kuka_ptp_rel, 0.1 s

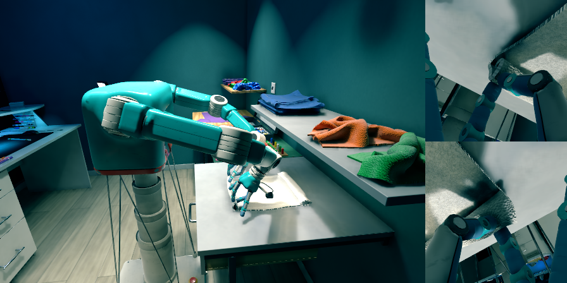R joints 74 33 -93 73 115 -85 -140, 381 -156 789, -58 2 -81, -80 -16 57, 0, tips 0 -9 122, 85 0 117, 0 5 125, -76 0 122. L joints 78 16 -94 58 -61 86 40, 387 64 787, -58 1 -81, 80 -18 -57, 0, tips 0 11 121, 85 0 118, 0 -2 124, -85 0 118. Torso joints 436. Base. Camera 267 -899 1298, 4 94 -33, 100 -5 -3

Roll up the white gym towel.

R: PTP_REL {A1 -0.24, A2 -0.69, A3 0.07, A4 -1.57, A5 0.32, A6 -0.77, A7 -0.84}
R: GRIP(0.0)
L: PTP_REL {A1 -0.27, A2 -1.18, A3 0.02, A4 -2.62, A5 0.39, A6 1.27, A7 -1.21}
